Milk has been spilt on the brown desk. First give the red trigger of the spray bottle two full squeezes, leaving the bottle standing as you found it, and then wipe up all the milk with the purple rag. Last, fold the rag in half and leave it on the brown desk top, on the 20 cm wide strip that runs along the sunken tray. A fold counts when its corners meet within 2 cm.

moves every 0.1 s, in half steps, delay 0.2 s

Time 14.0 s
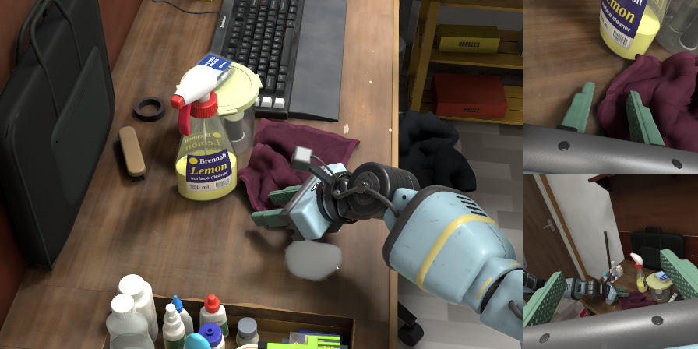C546 R590588510422508438438502578110e685639558 L503710435432561542553500585039e582660349

hold
L501506497500500500493
L499504498500500500493
hold
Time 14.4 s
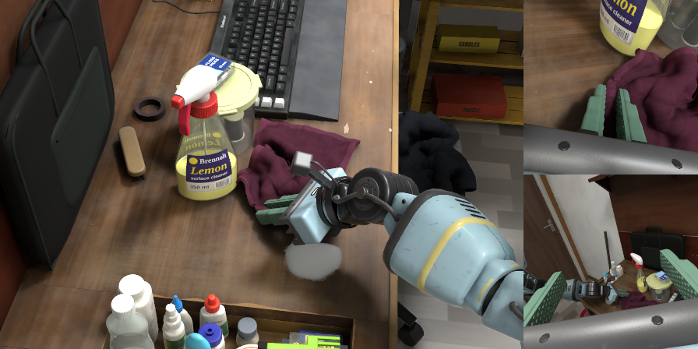C546 R590588510422508438438502578110e685639558 L503711435432560542553500585007e583660350

hold
L501502497
L501502497499500498490
hold
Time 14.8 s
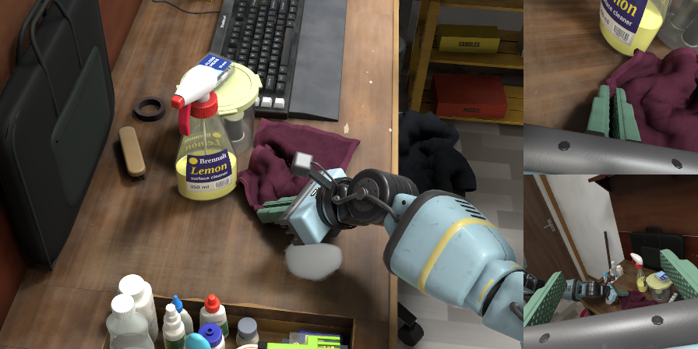C546 R590588510422508438438502578110e685639558 L503711435432560542553500585006e583661350

L500502500
hold
hold
hold
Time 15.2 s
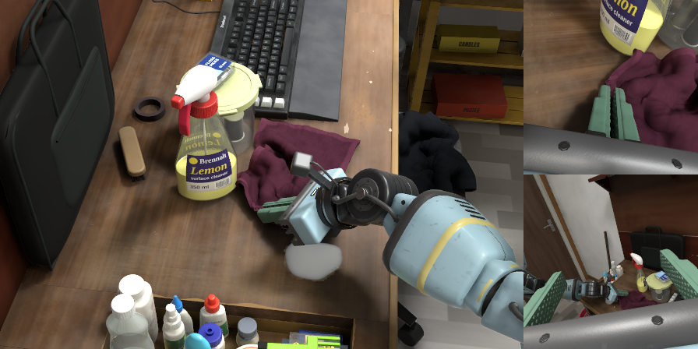C546 R590588510422508438438502578110e685639558 L503711435432560542553500585004e583660349

L508480486500486500500
L517458473500474500500
L521452463498470501500
L521464463498470501500
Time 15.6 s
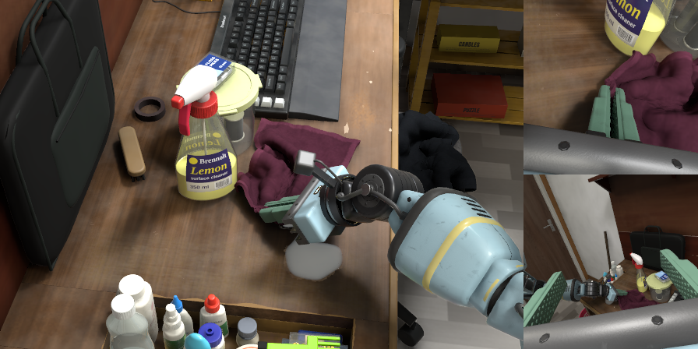C546 R590589510422508438438502578110e685639558 L504709433430560538547500588004e584661349

L523492462500474500500e560520513
L525516461500478500500e562518514
L528530460500480500500e559510508
L531536460501484502500e557504503
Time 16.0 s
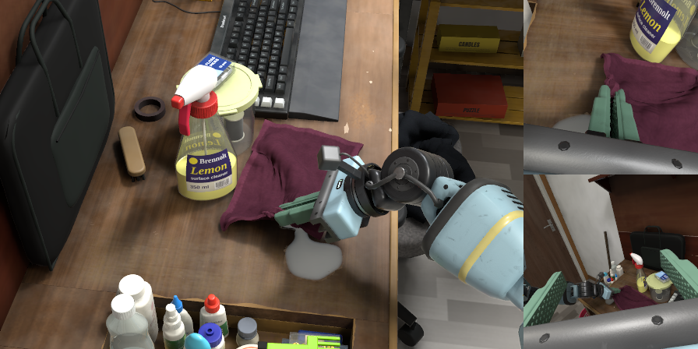C546 R590589510422508438438502578110e685639558 L509704425424561523529500596004e595664350

L536530457498490501500e555496493
L537518455498494501500
L521506459
L499502464
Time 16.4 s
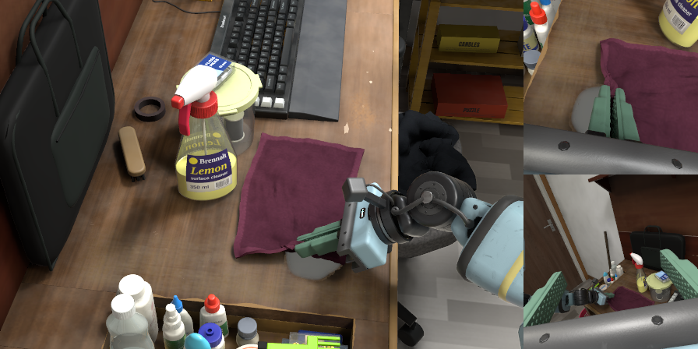C546 R590589510422508438438502578110e685639558 L516710416422560515519501598004e608665350

L471500468
L455500472
L463498475
L486500474
